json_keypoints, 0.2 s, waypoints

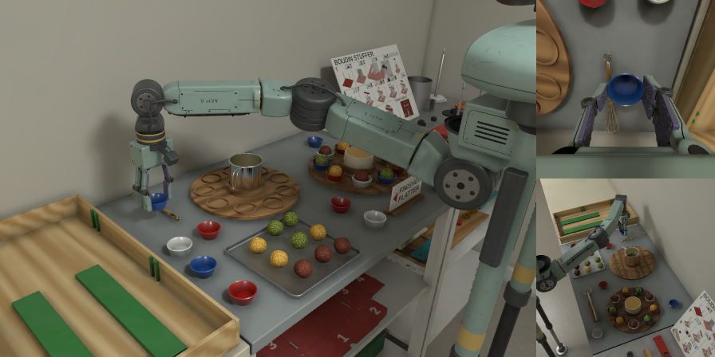R 798 371 888, 1 0 -100, -5 100 0, 54. Base. Camera -85 892 1445, 62 -64 -45, -71 -71 2
{"arm": {"points": [797.2, 370.5, 1007.6, 800.0, 334.0, 887.5, 796.6, 407.8, 887.7]}, "base": [0.0, 0.0, 0.000]}

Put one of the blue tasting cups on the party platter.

{"arm": {"points": [804.0, 331.1, 1011.5, 796.7, 295.6, 891.5, 812.0, 366.5, 891.5]}, "base": [-0.1, 0.2, 0.000]}
